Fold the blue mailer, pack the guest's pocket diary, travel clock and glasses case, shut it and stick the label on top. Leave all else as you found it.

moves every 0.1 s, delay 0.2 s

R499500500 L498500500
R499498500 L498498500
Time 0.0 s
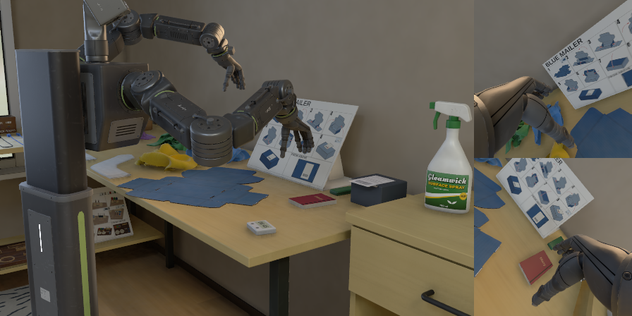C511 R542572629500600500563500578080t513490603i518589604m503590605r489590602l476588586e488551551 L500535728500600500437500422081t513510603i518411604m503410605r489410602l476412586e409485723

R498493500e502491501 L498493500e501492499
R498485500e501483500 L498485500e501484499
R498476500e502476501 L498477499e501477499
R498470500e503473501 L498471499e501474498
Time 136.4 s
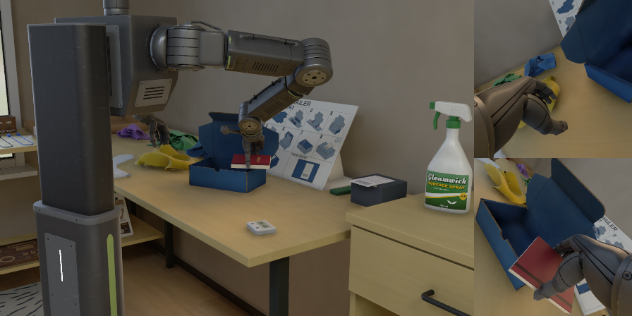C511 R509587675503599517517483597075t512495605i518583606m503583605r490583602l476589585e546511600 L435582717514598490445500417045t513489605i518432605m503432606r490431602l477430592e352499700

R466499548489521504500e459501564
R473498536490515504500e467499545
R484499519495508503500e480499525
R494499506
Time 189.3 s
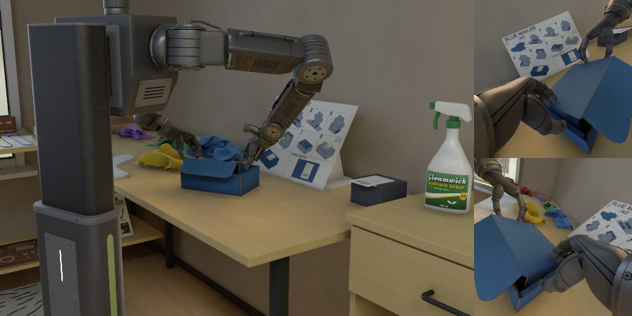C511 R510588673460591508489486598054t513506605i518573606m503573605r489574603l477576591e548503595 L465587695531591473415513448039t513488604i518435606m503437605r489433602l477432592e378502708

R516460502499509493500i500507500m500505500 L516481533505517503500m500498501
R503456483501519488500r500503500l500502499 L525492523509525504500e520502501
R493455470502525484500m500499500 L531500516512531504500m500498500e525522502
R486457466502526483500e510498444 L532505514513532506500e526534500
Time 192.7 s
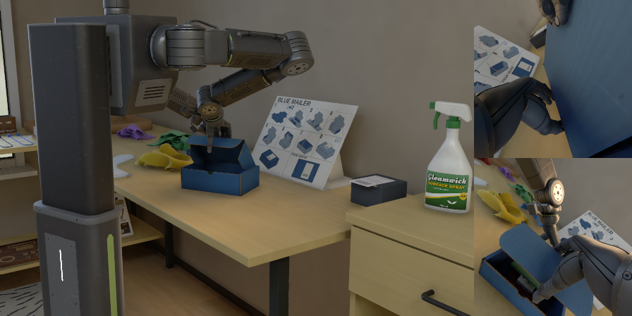C511 R485577676497597525530477592080t513492604i518585606m503584605r489585602l477585588e539509613 L491601707496599490406500535040t513488604i518435606m503434605r489433602l477432592e411521702

R503519506507500497500m500497500r500496500e498527492 Lt500499501
R504516508501500500500e499511497
R505513510493500502500t500506501 Lt501499501i500499500
R506509511484500506500t499505501m500499500
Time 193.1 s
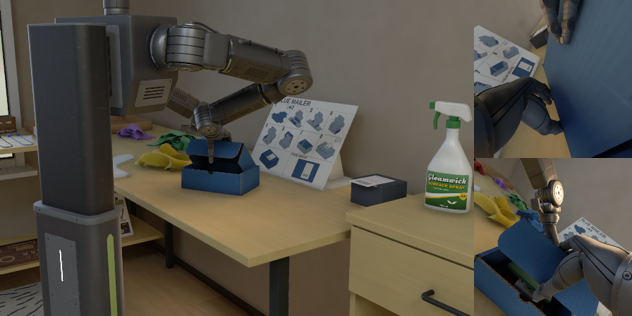C511 R486583678502592538529463588077t513495605i518584606m504584605r489581602l477581589e539519610 L491601707496599490406500535040t512488604i518435606m503434605r489433602l477432592e411521702

R505505512476501508500t499504501i499500500
R505502511473501510500m500498501r500499500e495463519
R504499511474500509500t499505501i500499500
R502498507482500507500t499507502
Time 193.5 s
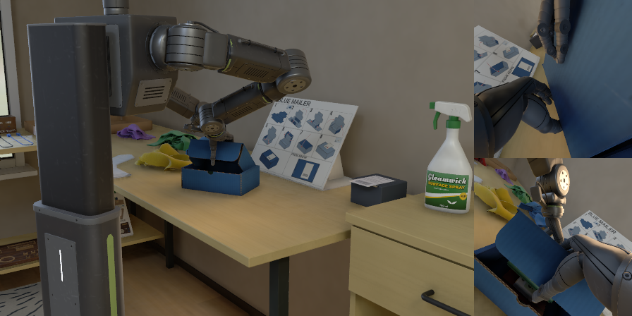C511 R487586681496598520531482593080t513492604i517585605m504585604r489582602l477581590e538512615 L491601707496599490406500535040t512487605i518434606m503434605r489433602l477432592e411521702

Rt499508502r500498501
Lt502500500
Rt500510502i501500500 Lt502500499
Rt500510502i501499500m500497500r500499500
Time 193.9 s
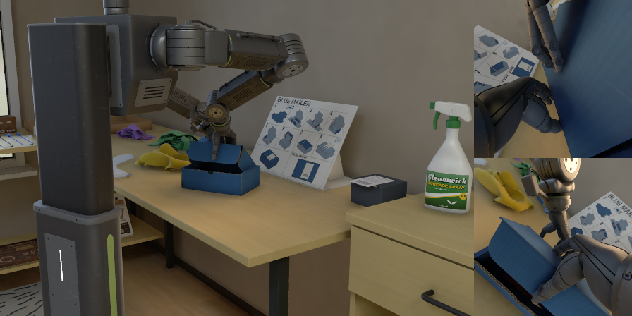C511 R488585683489599502531502595079t513492604i517584606m503584605r489581602l477581590e536505618 L491601707496599490406500535040t512487605i518434606m503434605r489433602l477432592e411521702

Li500500499
hold
Rr500498500
hold
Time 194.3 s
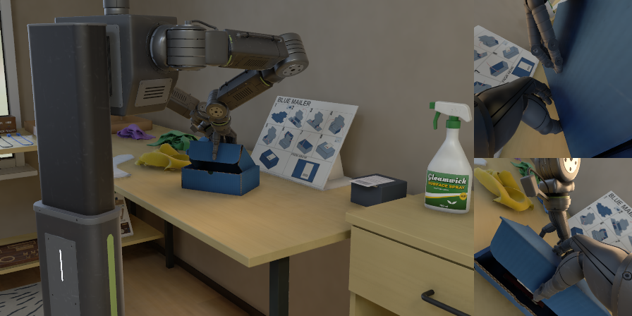C511 R488585683489599501531502595076t513495605i517584606m503583605r489581602l477581590e536505618 L492601707496599490406500535040t512487604i518434605m503434605r489433602l477432592e411521702

R499504499500500500500t500505501 Lt502500500
R500508498502499499500t500504501i501500500m500498500 Li500500501
R500512497504499498500i501501500
R499516496505499498500t499504501m500499501r500499500
R499518495503500499500t498504501i501502500m500500501r499500500 Lt502500501
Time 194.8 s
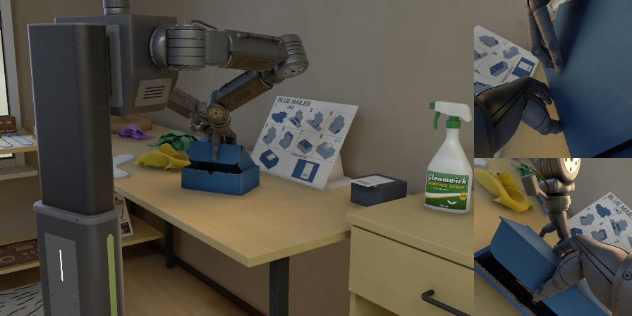C511 R488586683491599505531498595078t513493604i518584606m503583605r489580602l477581590e537507617 L491601707496599490406500535040t512487604i517434605m503434605r489433602l477432592e411521702

R498519494t498506501
R498518493t499509502i500497501m500496501r500498501 Lt503501501
Rt499512502m500494501 Li501501500
Rt500512503i499496501
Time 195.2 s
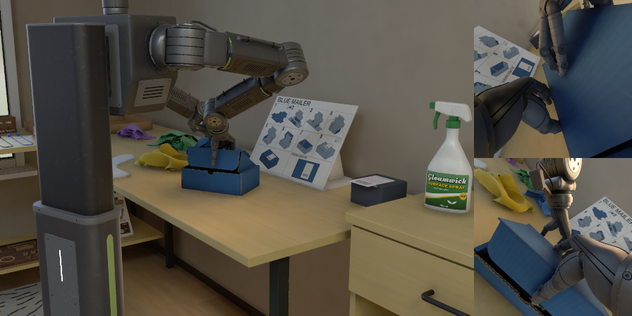C511 R487589681493599511531492595080t513491604i518587605m504587605r489582601l477581590e537512616 L491601707496599490406500535040t512487605i517434606m503434605r489433602l477432592e411522702

R500509499t500513502i499495501m500493501r500497501 Lt504500500
Rt500514502m500492501
Rt500515503i500493502
R500508499i500494502r500497501
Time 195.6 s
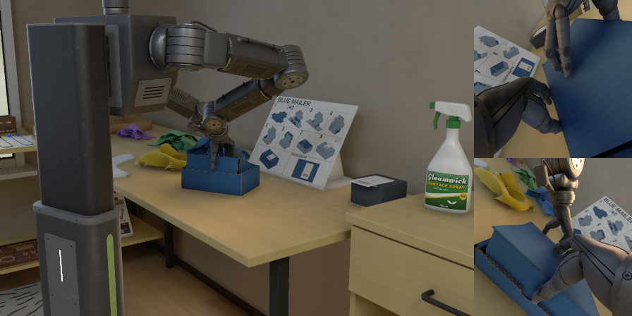C511 R487591681494599511531491595080t513493604i518587605m504589604r489583601l477581590e537514615 L491601707496599490406500535040t512487605i517434606m503434605r489433602l477432592e411522702

R499508498t499507502i500497501m500496502r500501501l500503499
R499508497t499500500i500501499m500500501r500502500l500506497 Lt504500500
R499507497t499496499i500503499m500501501r500506500
R499507497t499496499l500505497
